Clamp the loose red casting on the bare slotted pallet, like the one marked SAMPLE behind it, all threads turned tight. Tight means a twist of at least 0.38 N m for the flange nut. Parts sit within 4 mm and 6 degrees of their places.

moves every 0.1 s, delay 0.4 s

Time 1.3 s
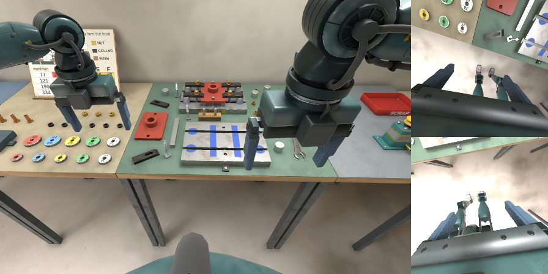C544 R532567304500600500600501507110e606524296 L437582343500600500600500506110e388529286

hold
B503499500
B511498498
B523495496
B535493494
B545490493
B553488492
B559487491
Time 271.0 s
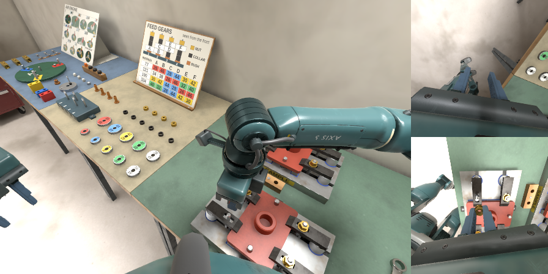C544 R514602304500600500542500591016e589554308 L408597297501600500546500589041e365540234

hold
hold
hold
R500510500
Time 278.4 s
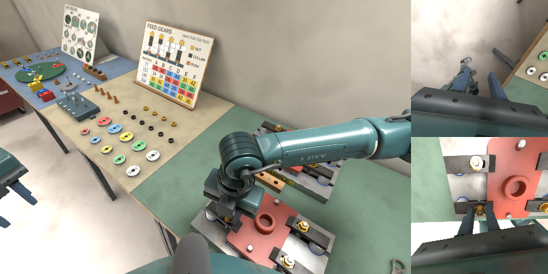C544 R512616304499600499593501464025e588553308 L407597297501600500546500589041e365540234

R500500500500449500500
R500500501500467500500
hold
hold
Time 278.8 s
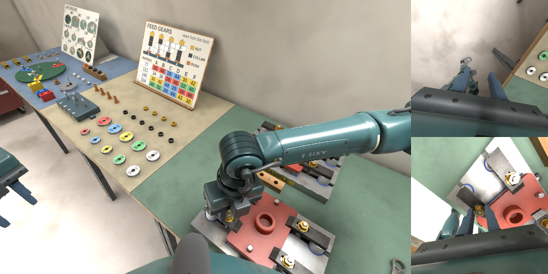C544 R512616304499600499591501542025e587550309 L407597297501600500546500589041e365540234

hold
R500500500500514500482
R500500500500529500500
R501500500500542500500
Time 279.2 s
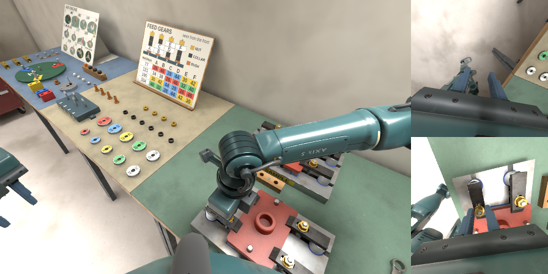C544 R512616304499600499560501580025e587548309 L407597297501600500546500589041e365540234

R500500500500551500500
R500500500500555500500
R500500499500557500500e499505499
R500500499500557500500
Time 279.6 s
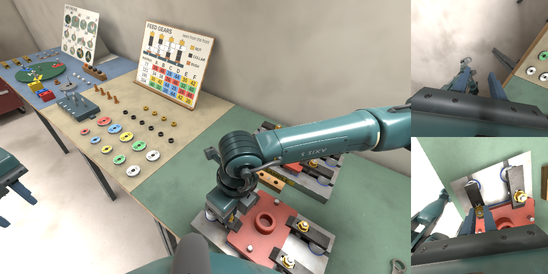C544 R512616304499600499575501567017e587549309 L407597297501600500546500589041e365540234

R499500499499556500500
R499500500499556501500
R499500500500557501500
R500501499500557500500
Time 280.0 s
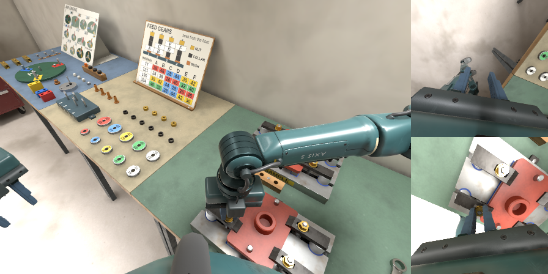C544 R512616304499600500600501495016e587552309 L407597297501600500546500589041e365540234

R499501499500557500500
R499501500500556500500
R499501500500556501500
R500501500500557501500
